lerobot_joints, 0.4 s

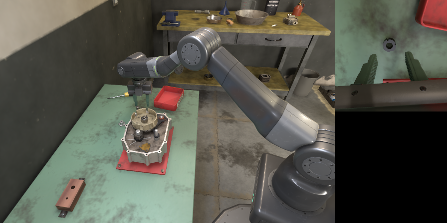R joints 10 70 38 0 72 -122, 752 -193 62, 0 0 -100, -93 -36 0, 48. Torso joints 448. Camera 278 477 676, 34 -69 -64, -90 -43 -1
{"j1.pos": 10.3, "j2.pos": 69.7, "j3.pos": 38.1, "j4.pos": -0.1, "j5.pos": 72.2, "j6.pos": -121.7, "grip.pos": 43, "t1.pos": 448.4}

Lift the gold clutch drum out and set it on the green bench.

{"j1.pos": 7.1, "j2.pos": 58.1, "j3.pos": 47.5, "j4.pos": -0.1, "j5.pos": 74.3, "j6.pos": -102.8, "grip.pos": 43, "t1.pos": 448.4}
